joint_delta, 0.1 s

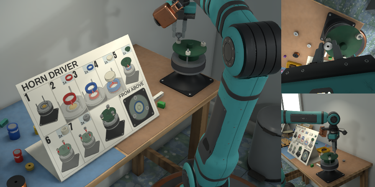R joints 26 -18 113 0 85 -159, 425 -178 191, -1 0 -100, -74 -68 1, 24. Base. Camera -501 712 818, 65 -50 -58, -61 -79 0

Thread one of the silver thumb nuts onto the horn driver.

R501500512500488499489 B500500500
